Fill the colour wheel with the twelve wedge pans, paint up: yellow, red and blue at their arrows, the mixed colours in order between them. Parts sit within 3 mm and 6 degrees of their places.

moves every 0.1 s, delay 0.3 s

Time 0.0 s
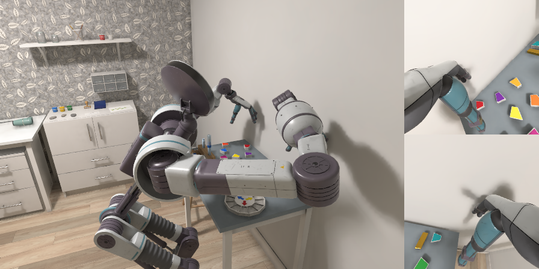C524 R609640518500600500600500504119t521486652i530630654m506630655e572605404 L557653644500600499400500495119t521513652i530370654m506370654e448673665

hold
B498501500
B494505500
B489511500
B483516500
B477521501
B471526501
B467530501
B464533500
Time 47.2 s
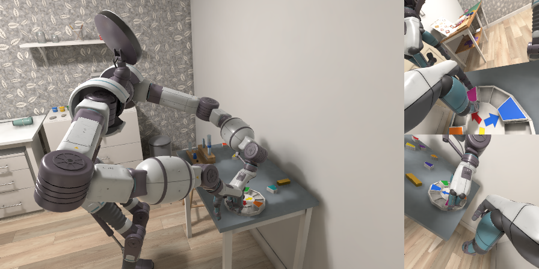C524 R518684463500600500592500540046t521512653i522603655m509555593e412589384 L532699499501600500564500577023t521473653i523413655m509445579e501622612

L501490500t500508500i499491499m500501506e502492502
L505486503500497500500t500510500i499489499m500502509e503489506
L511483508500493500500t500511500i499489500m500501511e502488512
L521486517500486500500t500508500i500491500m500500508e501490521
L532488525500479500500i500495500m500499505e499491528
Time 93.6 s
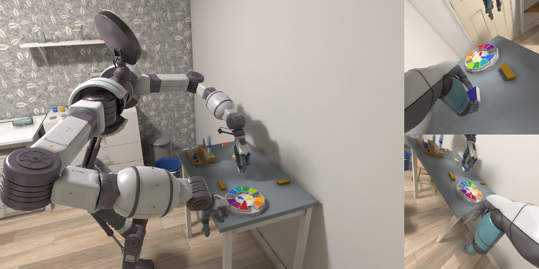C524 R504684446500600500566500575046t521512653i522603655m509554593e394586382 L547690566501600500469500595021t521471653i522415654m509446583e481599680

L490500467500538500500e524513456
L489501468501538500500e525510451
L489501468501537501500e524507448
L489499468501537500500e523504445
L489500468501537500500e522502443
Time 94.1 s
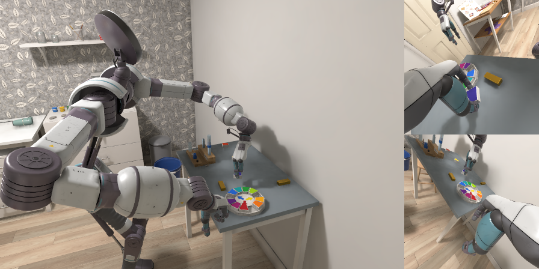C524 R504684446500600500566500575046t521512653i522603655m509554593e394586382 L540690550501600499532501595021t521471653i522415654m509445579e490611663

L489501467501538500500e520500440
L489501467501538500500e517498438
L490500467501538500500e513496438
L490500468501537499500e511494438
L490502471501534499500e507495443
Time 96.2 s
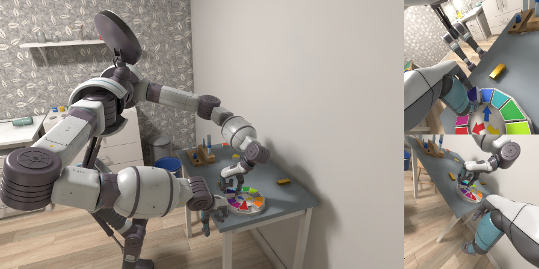C524 R504684446500600500566500575046t521512653i522603655m509554593e394586382 L527693515500600500598500482021t521471653i522415654m509445579e502615600

L500506500
L500506500
L500506500
L500506500
L500505500
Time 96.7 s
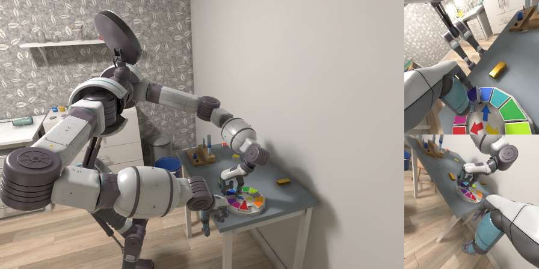C524 R504684446500600500566500575046t521512653i522603655m509554593e394586382 L527696515500600500599500483021t521471653i522415654m509445579e502617600

L500505500
L500504500
hold
hold
hold
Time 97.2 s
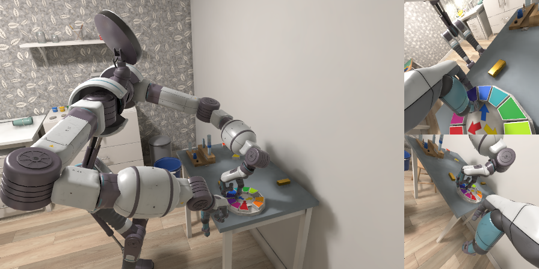C524 R504684446500600500566500575046t521512653i522603655m509554593e394586382 L527699515500600500599500483021t521471653i522415654m509445579e501619599

L500500500t501490498i501510498
L500501500t500499500i500501500
Lt500501500i500499500
hold
L501499500t500501500i500500499
R500500501 L501495500t500501500i500499500
R501500506500498500500 L500488500t500505500i499496500
R503500515500496500500 L500481501500499500500t500509500i499490500m500501506e504488506
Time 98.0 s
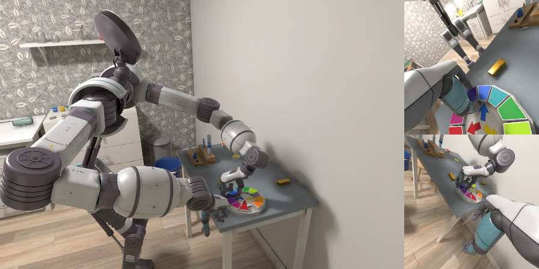C524 R504684446500600500566500575046t521512653i522603655m509554593e394586382 L526699515500600500599500483024t521473653i522413655m509445579e501619599

R506501530500492500500 L500472507500497500500t500511500i499488500m500500507e505484515
R509501543499488500500 L500466515500495500500t500511500i499488500m500500507e505483526
R511501556499484500500 L499468529500490500500i500493500m500500508e502487543
R512501563500482500500 L498476543500485501500m500500507e498491557
R513502567500481500500 L498488556500480501500e491497570
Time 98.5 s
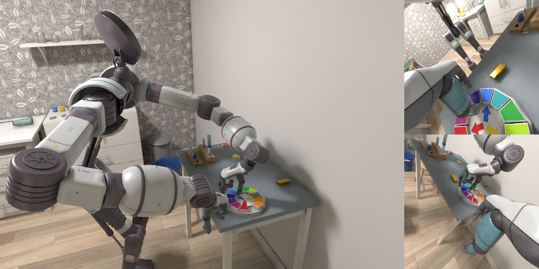C524 R505684452500600500561500579046t521512653i522603655m509554593e399586382 L527692516500600500599499485036t521481653i521404654m509446583e503615602

R513502567500481500500 L497496562500478501500m500500503e485501576
R512502566500481500500 L497500565499477501500e479503578
R512503565501481500500 L496501565499477501500e474502576
R513502565501481500500 L496500565500476501500e469500573
R513503566500481500500 L495501565500476501500e465499569
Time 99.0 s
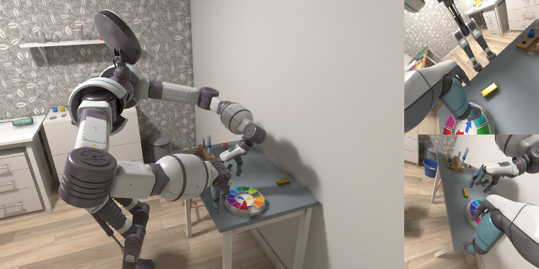C524 R512685483500600499534501594046t521512653i522603655m509554593e429589388 L526681538501600500599499513047t521488653i521397655m509446592e501611632

R513503566500481500500 L496500565500477501500e462498565
R512504566500481500500 L497500565500477501500e459497561
R512504566500482500500 L497501564500477501500e456496558
R513503566500482500500 L497500564500477500500e454494554
R513503566501481500500 L496500564500477500500e452493550
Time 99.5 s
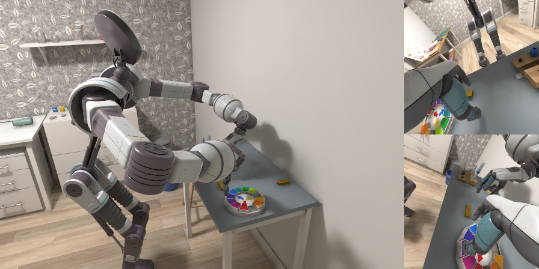C524 R520687517500600500500500600046t521512653i522603655m509554593e462593406 L525681571501600500586499552047t521488653i521397655m509446593e486610669

R513503566501481500500 L496500564499477500500e450492546
R513503566500481499500 L496500564499477500500e450491541
R512503566500482499500 L496500564500477500500e450491537
R512503566500482499500 L496500564500477500500e451490533
R512503565500481500500 L496501563500477500500e451490529
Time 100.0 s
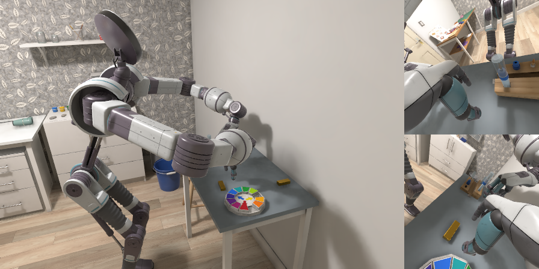C524 R527689547500600500470500595046t521512653i522603655m509554593e490599434 L525682601501600500561499580047t521488653i521397655m509446593e463607697

R513502566500481500500 L497499563500477500500e453489525
R513502566500482499500 L497500564500477500500e455489521
R512504566500482499500 L496501564500477500500e457490518
R513502565500482499500 L496500563500477500500e460489515
R511505560500483499500 L496501557500480500500e464490512
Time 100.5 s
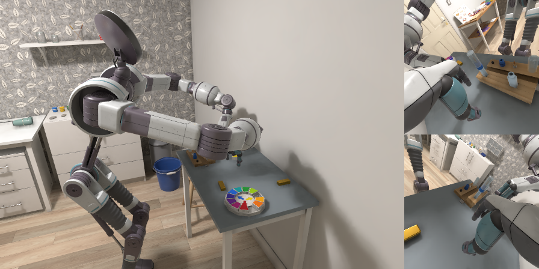C524 R536690584499600500437500578046t521512653i522603655m509554593e506606472 L524681637501600500519500598047t521488653i521397655m509446593e438602714

R510508551500485499500e490513578 L497501550501482500500e471491509
R508512536500490499500e487519559 L498501535501487500500
R505515521499494499500 L499501521501492500500
R504513508 L501500508
R502510502500499498500 L500501502
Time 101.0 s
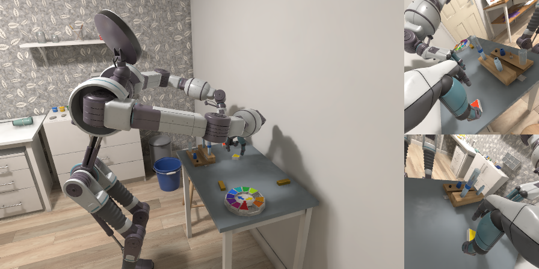C524 R542692613499600501418499557046t521512653i522603655m509554593e508611516 L523682666500600499485501599047t521488653i521397655m509446593e419597722

R501506499 L500501499500500500500
hold
L500500500
hold
hold
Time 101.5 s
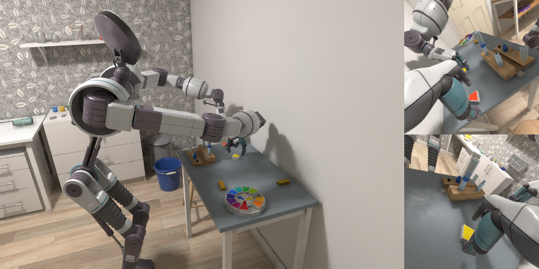C524 R544698621500600500413500550046t521512653i522603655m509554593e505616528 L523682673500600500475500597047t521488653i521397655m509446593e416596723

hold
R501507500t500505500i500497500 L500500500500503500500
R501513501t500508500i500493500 L501501499500508500500
R501516502t500511500i500490500 L503503498500516500500
R501512501t500512500i500489500 L505504496500524500500
Rt500510500i501489500 L507504496500530500500
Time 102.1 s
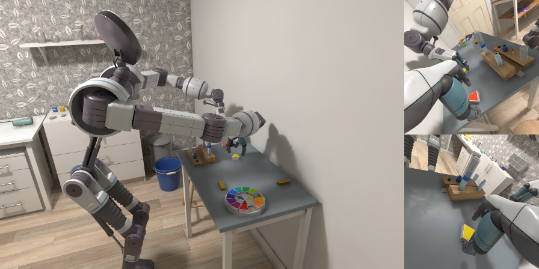C524 R545699621501600500414500550046t521513653i522603655m509554593e504616528 L523682674500600500476500597047t521488653i521397655m509446593e417596723

Rt500509500i501490500 L507504495500534500500
R500500500t500507500i501495500 L507505495500536500500e541508484
Rt500498500i500499500 L507506495501536500500e542506482
Rt501504499i501493499m500500499 L507506495501536501500e540506481
R500499500t501510498i501486497m500499496 L507506494501536501500e539506480
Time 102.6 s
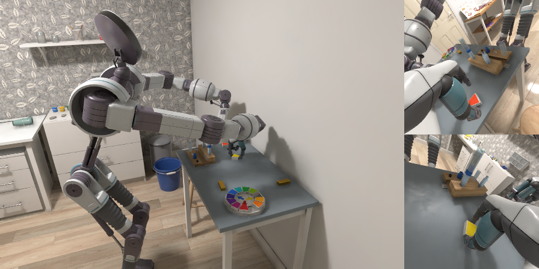C524 R545704621500600500414500550023t521527653i522588655m509554593e503619530 L525684672501600499519500598047t521488653i521397655m509446593e429601719

R500495500t501516497i502483496 L506506494501537501500
R501488499500501500500m500500496 L507505495501537500500
R501481494500504500500t502519496i503483496m500500496 L507505495501536500500
R502477486500508500500m500500496 L506505495501535500500e525500484
R505477474500515500500m500500496e514488447 L506507494501533500500e523498485
